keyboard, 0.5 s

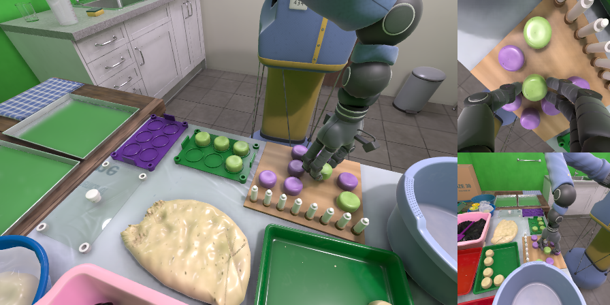R 259 461 381, 0 100 -1, -90 0 -44, 43, tips 0 -33 177, 15 32 178, -15 33 178. Camera 520, -2 72 69, 100 2 0

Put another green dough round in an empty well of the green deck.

> a99 r17 w23 e3 x16
